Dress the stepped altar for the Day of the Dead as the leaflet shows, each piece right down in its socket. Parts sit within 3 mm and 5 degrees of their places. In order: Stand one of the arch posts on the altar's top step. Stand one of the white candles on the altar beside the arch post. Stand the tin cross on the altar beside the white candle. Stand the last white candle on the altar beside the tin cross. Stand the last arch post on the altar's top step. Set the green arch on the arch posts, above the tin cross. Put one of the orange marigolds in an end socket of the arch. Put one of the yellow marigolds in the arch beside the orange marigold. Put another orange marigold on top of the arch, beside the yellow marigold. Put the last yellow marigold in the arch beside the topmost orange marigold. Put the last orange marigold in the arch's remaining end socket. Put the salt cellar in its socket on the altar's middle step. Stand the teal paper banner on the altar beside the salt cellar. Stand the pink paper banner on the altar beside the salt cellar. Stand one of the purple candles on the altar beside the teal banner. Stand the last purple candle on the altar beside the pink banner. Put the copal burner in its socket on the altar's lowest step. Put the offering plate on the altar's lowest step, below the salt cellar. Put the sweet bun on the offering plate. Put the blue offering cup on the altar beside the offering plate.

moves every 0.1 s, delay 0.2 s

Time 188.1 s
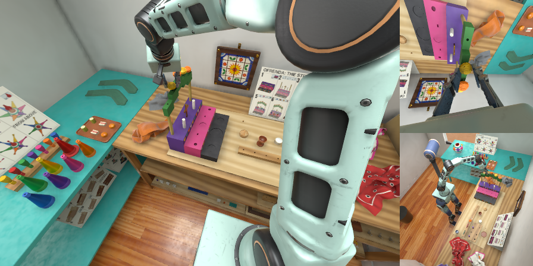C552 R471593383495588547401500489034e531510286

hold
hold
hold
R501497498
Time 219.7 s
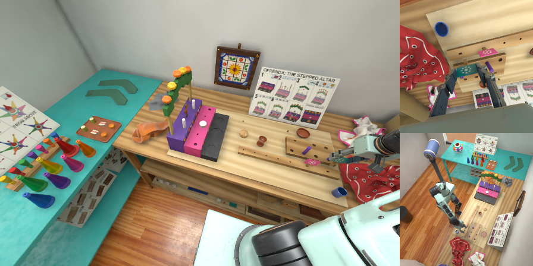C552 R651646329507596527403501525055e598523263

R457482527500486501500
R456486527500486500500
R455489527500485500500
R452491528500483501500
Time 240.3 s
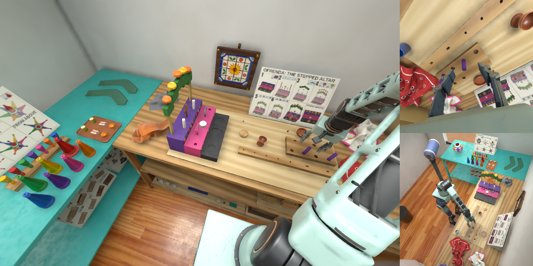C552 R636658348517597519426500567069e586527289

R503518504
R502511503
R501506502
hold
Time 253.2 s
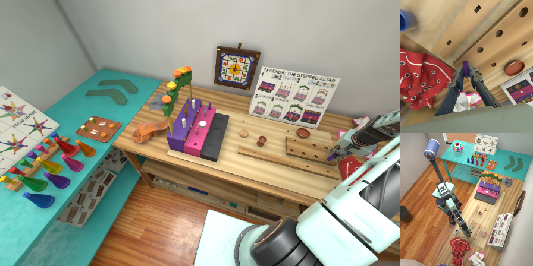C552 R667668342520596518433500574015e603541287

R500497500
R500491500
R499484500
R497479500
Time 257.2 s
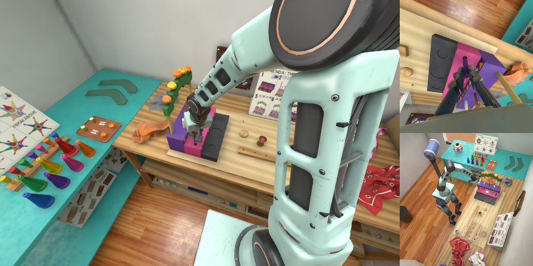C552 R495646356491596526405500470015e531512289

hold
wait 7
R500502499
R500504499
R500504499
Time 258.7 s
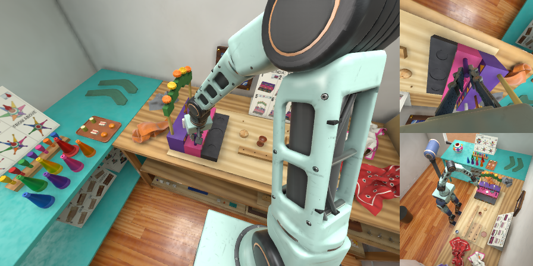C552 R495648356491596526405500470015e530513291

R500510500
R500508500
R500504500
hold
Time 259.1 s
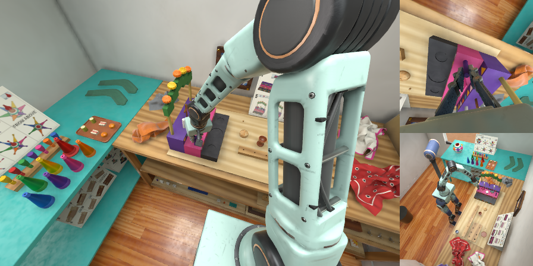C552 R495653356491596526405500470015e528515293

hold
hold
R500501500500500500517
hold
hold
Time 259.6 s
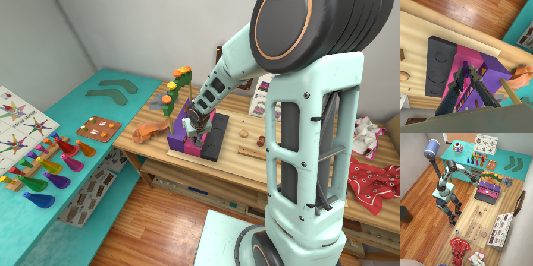C552 R495653356491596526405500469015e528515293

hold
hold
hold
R500497499
R501491498
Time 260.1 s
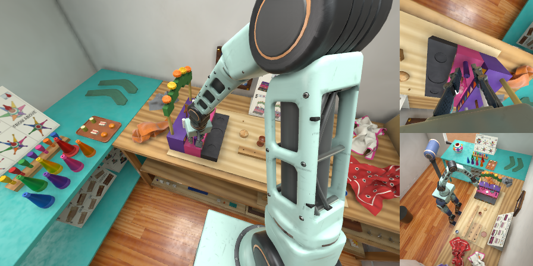C552 R495653356491596526405500469032e528515293

R503482495
R506473493
R516469494499501499500
R532473498497504499500
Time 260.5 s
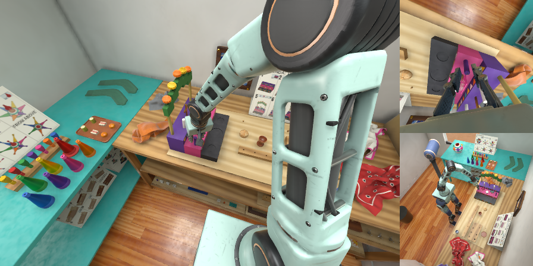C552 R496645354491596527405500470032e531511287

R545480503496508499500
R552489507495510499500
R554496509495511499500
R555501510494512499500
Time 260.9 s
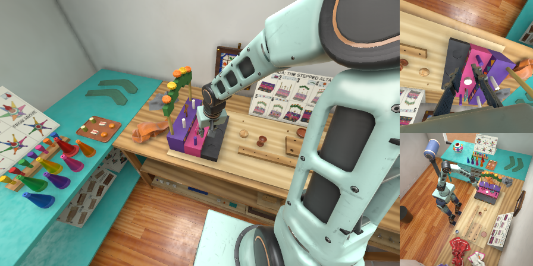C552 R517636355496598522402500482032e540507280

R554503510494513499500
R554505511494513499500
R554508511494513499500
R553510512494513499500
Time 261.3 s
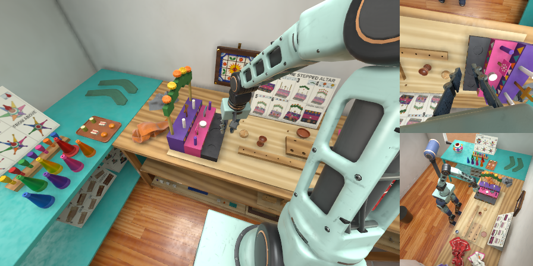C552 R541637359500599513400500501032e548509284

R553511512495513500500
R552512512495512500500
R552514511495511500500
R551517512496511500500
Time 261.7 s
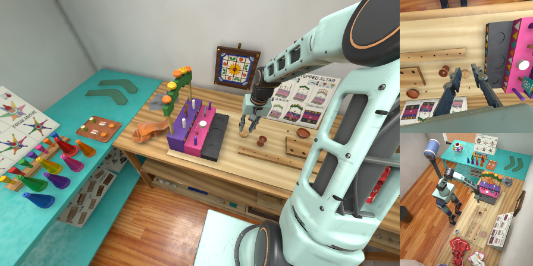C552 R561642364501600505401500517032e557516293

R548521512497509500500
R544524511498505500500e526525518
R533524508499503500500
R517522504
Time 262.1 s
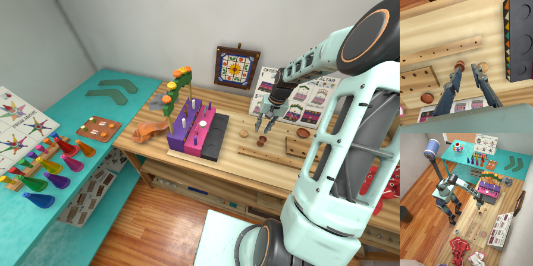C552 R584652369500600499405500530032e567526302

R505517502
R500511501
R500507500
hold
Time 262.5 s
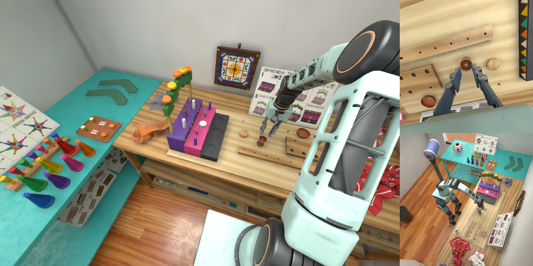C552 R587659370500600499405500531032e571532306

hold
hold
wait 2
R500505500500500500528
R500511500
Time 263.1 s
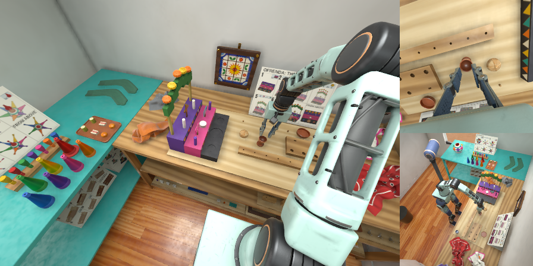C552 R587659370500600499405500531032e571532306

R500517500
R500521499
R500520500
R500516500
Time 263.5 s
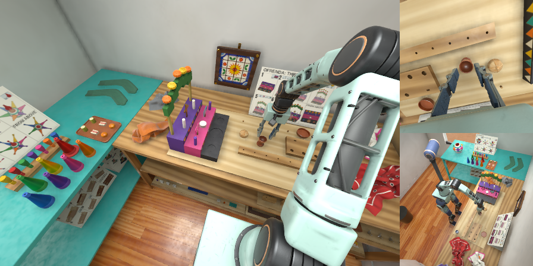C552 R587666370500600499405500531060e572535309

R499511500
R499507500
R500503500
hold
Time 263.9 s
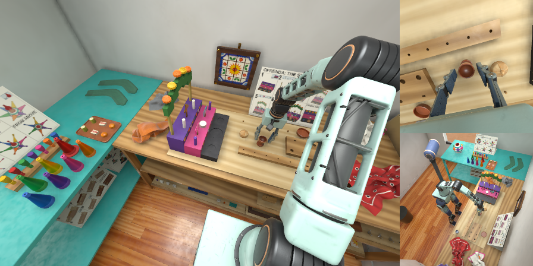C552 R586671370500600499405500531060e572538311

R500500500
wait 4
R500500500500500500478
hold
hold
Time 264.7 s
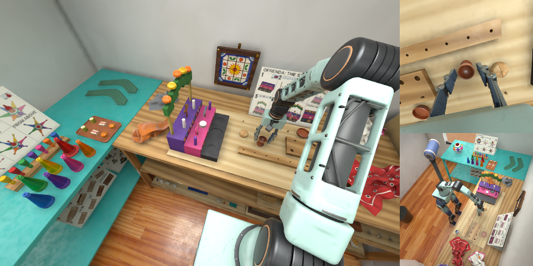C552 R586671370500600499405500531059e572539311

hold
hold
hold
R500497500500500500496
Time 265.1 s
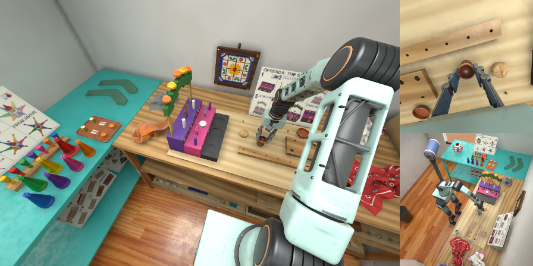C552 R586671370500600499405500531041e572539311

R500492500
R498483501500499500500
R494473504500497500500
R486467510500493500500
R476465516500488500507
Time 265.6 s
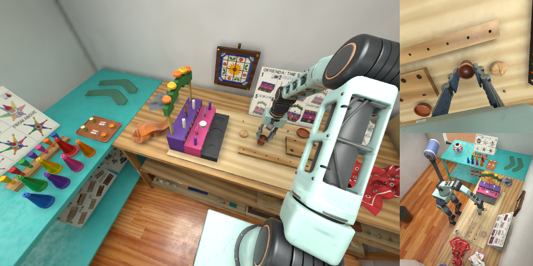C552 R586666370500600499404500530041e571534308

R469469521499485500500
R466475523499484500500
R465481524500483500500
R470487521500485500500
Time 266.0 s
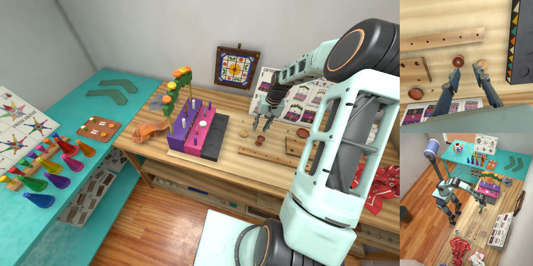C552 R575652378500600499401501511039e565531308

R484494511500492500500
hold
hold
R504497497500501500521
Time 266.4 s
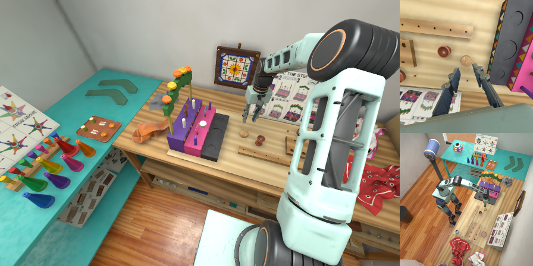C552 R565647384501600499400501494039e562532310

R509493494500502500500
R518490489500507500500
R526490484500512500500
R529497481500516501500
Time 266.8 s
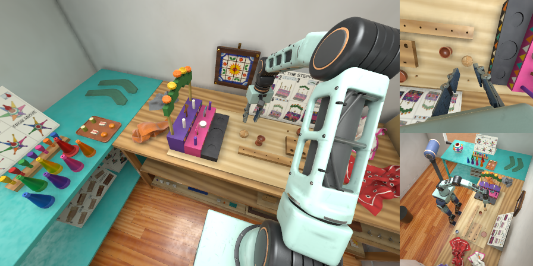C552 R568645383501600499400501497053e563530307

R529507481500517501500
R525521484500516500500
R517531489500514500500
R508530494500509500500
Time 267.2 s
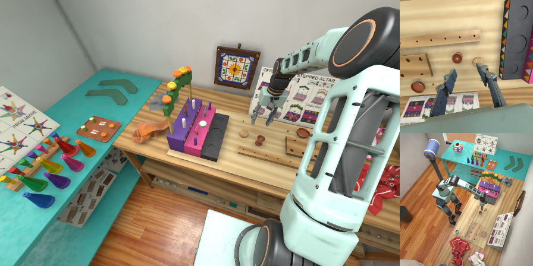C552 R580646375500600500402500521060e567528304

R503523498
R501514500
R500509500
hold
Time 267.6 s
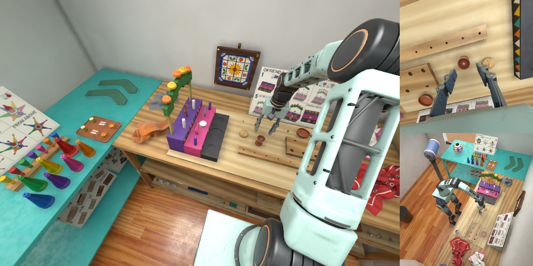C552 R583657372500600500405500531060e569532307

R500501500
hold
hold
hold
R501504498
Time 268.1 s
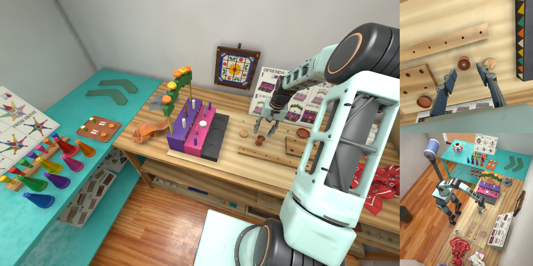C552 R583659372500600500405500531060e569532307

R502510496
R503517495
R502522496
R501521498
R500517499
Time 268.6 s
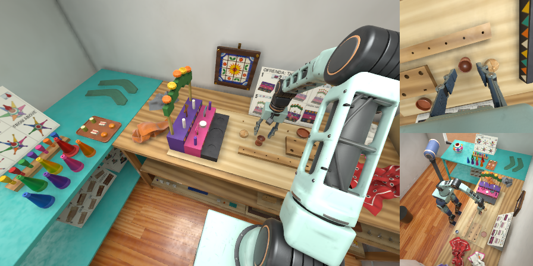C552 R584664371500600500405500531060e570535309

R500511500
R500507500
R500504500
hold
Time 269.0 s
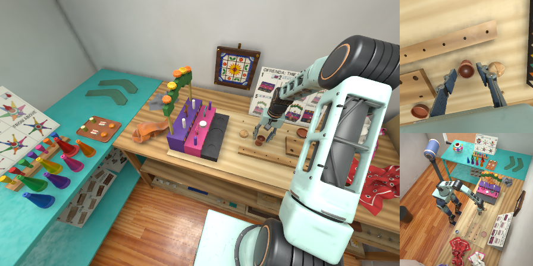C552 R584671371500600500405500531060e571538311

hold
hold
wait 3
R500500500500500500479
hold
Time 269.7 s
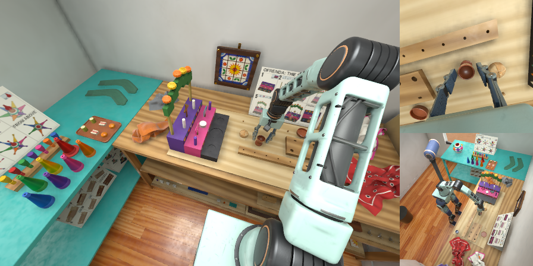C552 R584672371500600500405500531060e571539311

hold
hold
hold
R500500500500500500495
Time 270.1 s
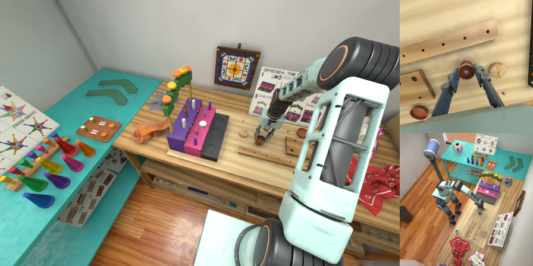C552 R584672371500600500405500531041e571539311

hold
hold
R500497500
R500492500
R498483501500499500500
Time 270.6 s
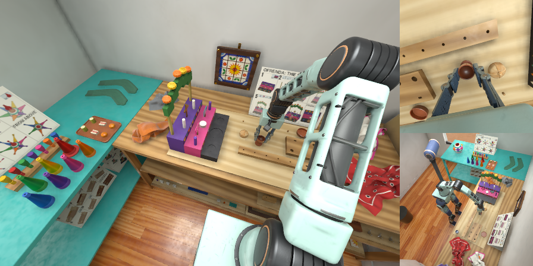C552 R584671371500600500405500531041e571538311

R494473504500497500500
R487467509499493500500
R477465516499488500500
R470469521500485500500
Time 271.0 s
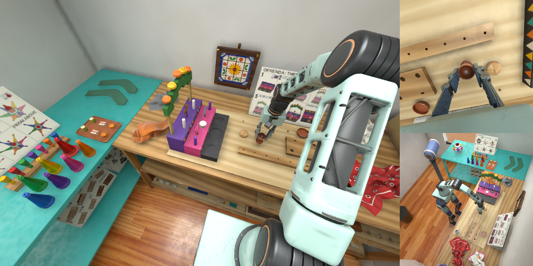C552 R583663372500600500404500528041e568533308

R468475523500484500500
R467480523500483500500
R466485523500482500500
R466488524500483500500
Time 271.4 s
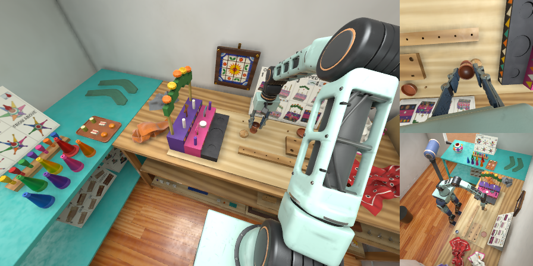C552 R568649382500600499400500502041e562531309

R466491524500483501500
R465494524500483501500
R464497525501483500500
R463501526501483500500
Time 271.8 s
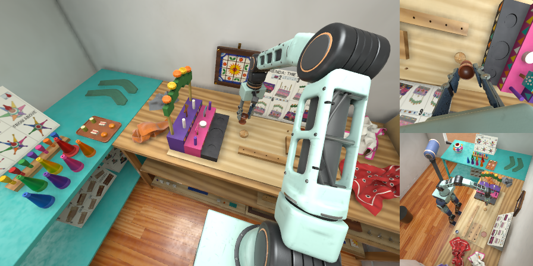C552 R555645391500600499402500478041e557536315

R460508528501484500500
R465517525501487500500
R472526519501491500500
R483528512
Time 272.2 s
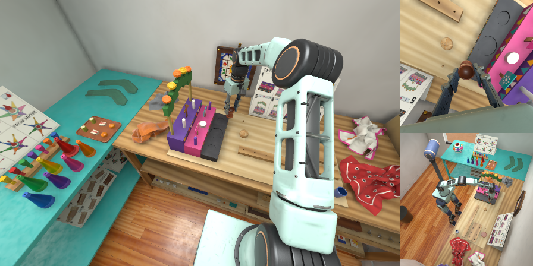C552 R537648404500600499412500453041e549548323

R494523505501499500500
R499516501
R500510500
R500505500
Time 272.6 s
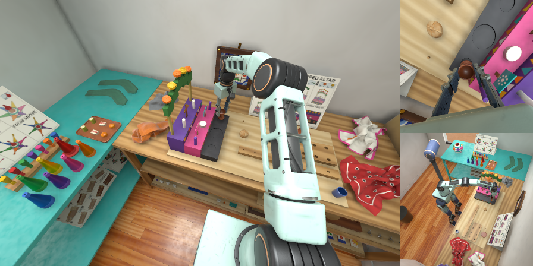C552 R532658407500600499413500450041e546556327

R500502500
hold
hold
hold
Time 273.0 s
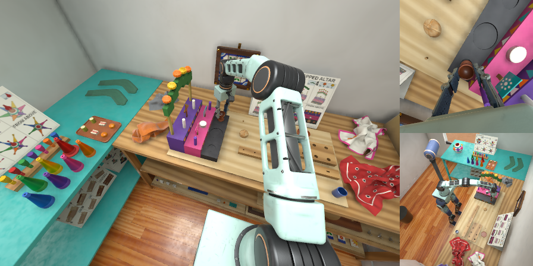C552 R532660407500600500413500450041e546557327

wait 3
R501502500
R501503500
R501504500
R500505500
R500506500
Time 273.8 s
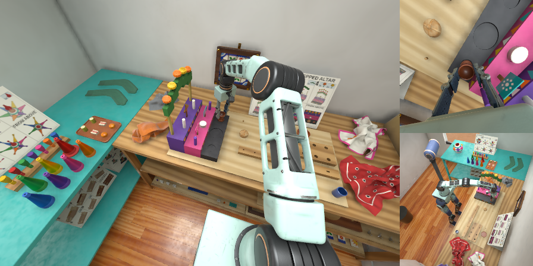C552 R532661407500600500413500450041e546557328

R500505500
R500504500
hold
R500502500
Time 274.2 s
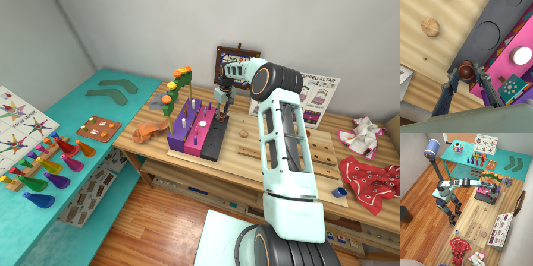C552 R532663407500600500413500450041e546558328

hold
hold
R500502500500500500519
hold
hold
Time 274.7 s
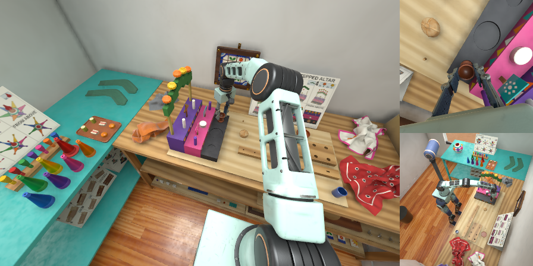C552 R532663407500600500413500450043e546558328

hold
hold
hold
R500497500
R500491500
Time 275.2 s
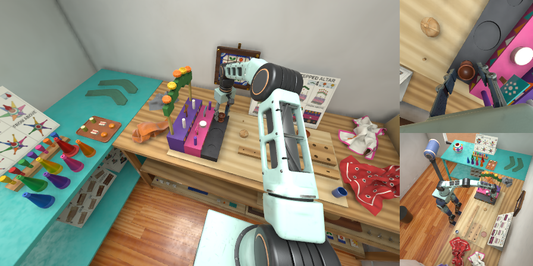C552 R532663407500600500413500450060e546558328

R500484500
R501477499
R511477497500501501500
R525481495500503501500e519486492
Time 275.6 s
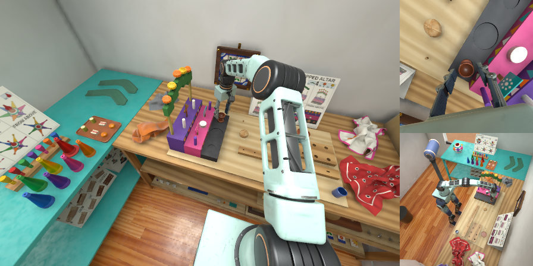C552 R533655407500600500413500450060e546555327

R539487492501506501500
R547491491502510501500
R551493489502513501500
R552496489502515501500
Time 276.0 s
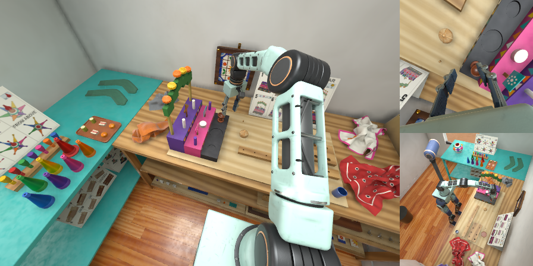C552 R548650404499600502409500458060e556547322

R552498490503516501500
R553499489503517501500
R551500489503517500500
R550501490503518500500
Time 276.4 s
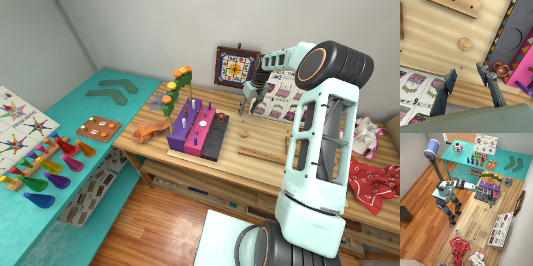C552 R573649398498600507401500484060e566542315

R549502490504518500500
R549502490504518500500
R550503490503518499500
R550504491503517499500
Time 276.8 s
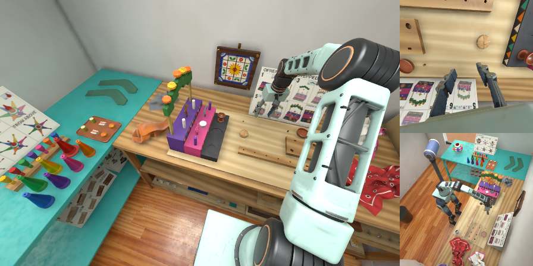C552 R595650394501599513401500512060e574539311

R550505490504517499500
R551505490504517498500
R551506490503517498500
R551507491503516498500
